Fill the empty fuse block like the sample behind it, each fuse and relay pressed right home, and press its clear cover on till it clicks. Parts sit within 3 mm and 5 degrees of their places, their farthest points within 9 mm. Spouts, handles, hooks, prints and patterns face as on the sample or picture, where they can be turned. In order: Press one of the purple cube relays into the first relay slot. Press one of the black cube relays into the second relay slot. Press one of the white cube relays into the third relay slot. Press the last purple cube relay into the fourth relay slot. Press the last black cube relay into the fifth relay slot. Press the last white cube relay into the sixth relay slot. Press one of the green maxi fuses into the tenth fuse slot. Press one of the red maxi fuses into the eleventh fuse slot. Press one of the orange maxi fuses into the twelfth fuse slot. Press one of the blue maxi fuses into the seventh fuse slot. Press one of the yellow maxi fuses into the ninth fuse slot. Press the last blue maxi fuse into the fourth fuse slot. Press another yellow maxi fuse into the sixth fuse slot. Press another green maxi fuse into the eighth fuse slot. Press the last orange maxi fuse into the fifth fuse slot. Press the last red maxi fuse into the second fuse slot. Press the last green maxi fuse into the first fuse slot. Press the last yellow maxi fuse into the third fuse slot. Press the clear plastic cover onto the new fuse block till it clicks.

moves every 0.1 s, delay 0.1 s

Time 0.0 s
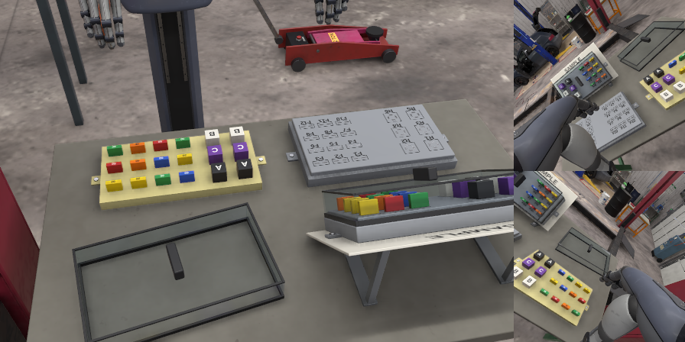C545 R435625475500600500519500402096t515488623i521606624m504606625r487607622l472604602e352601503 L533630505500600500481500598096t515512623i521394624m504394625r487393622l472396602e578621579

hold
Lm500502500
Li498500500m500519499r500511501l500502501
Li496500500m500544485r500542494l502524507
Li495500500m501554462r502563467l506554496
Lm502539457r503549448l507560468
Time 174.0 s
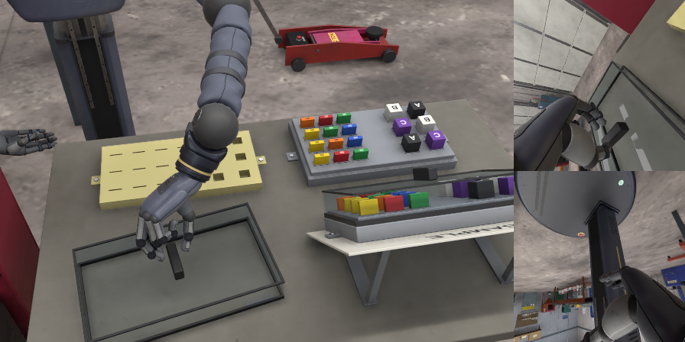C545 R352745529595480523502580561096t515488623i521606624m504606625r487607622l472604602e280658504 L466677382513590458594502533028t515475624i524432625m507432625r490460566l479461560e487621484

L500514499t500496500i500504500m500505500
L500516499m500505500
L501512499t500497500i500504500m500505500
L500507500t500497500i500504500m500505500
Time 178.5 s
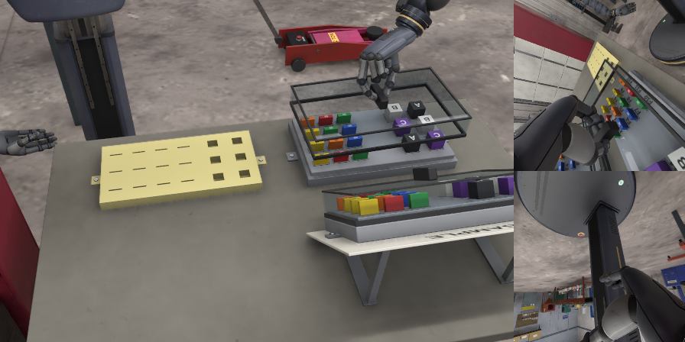C545 R352745529595480523502580561096t515488623i521606624m504606625r487607622l472604602e280658504 L566663471505590456599502517012t515469624i523441625m507442625r490457556l478458551e529610541

hold
hold
L499503500501501500500m499510495
L499508500
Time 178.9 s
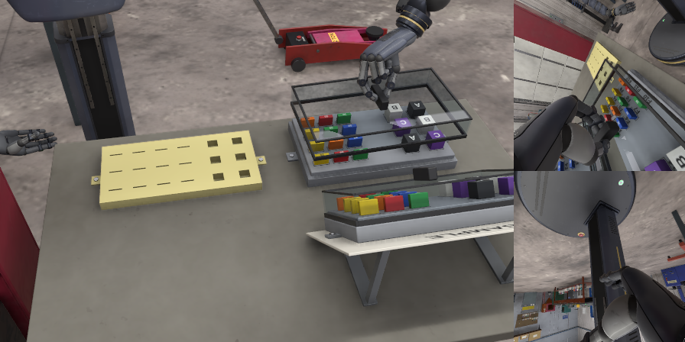C545 R352745529595480523502580561096t515488623i521606624m504606625r487607622l472604602e280658504 L566663471506590457599502516012t515469624i523441625m507442625r490457556l478458551e529611541

L499512499500502501500
L499512499
L499512500500501501500
L500512500
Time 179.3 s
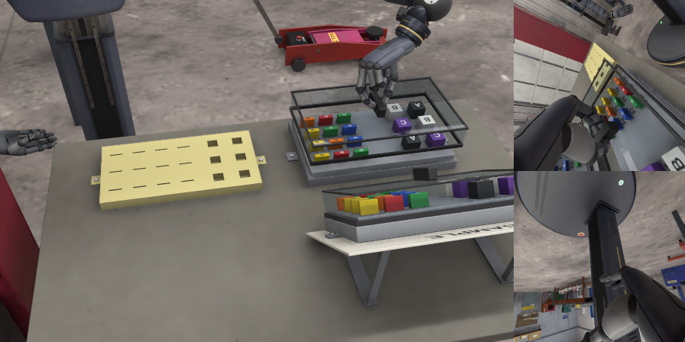C545 R352745529595480523502580561096t515488623i521606624m504606625r487607622l472604602e280658504 L566669471503590457599503514012t515469624i523441625m507442625r490457556l478458551e528613537

L500511500
L500509500
L500507500
L500507501
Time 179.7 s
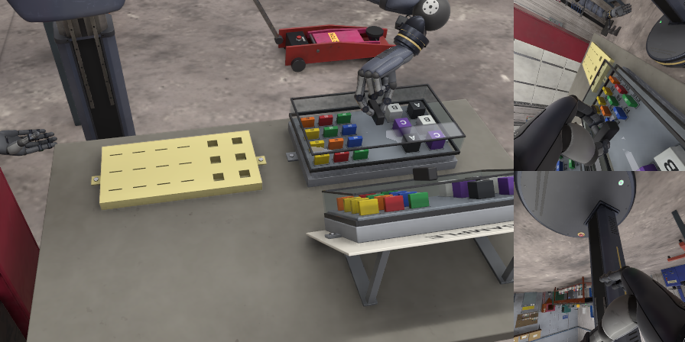C545 R352745529595480523502580561096t515488623i521606624m504606625r487607622l472604602e280658504 L566673471503590457599503514012t515469624i523441625m507442625r490457556l478458551e527616535

L500506501
L500506500
L500507500
L499509500
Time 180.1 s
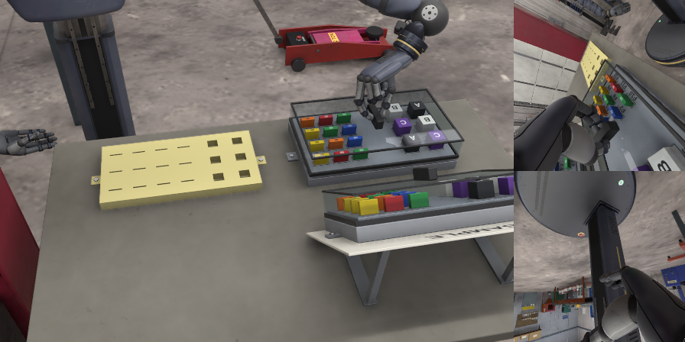C545 R352745529595480523502580561096t515488623i521606624m504606625r487607622l472604602e280658504 L566676471503590457599503514012t515469624i523441625m507442625r490457556l478458551e526617533

L500512501
L500517500t500485496i500505498
L501522500501501500500t503484495i499506498m499508497
L501526500
